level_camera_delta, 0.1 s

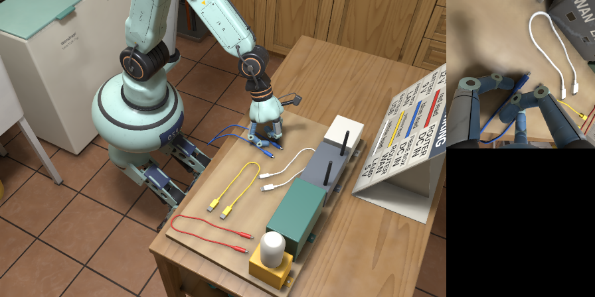R 117 938 813, 24 91 -35, -47 -21 -86, 25, tips 0 -21 133, -18 -10 95, -18 11 133. Base. Camera 1825, -2 76 65, 100 3 0

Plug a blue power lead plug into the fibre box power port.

R500502500500500500499t500500500i500500500m500500500
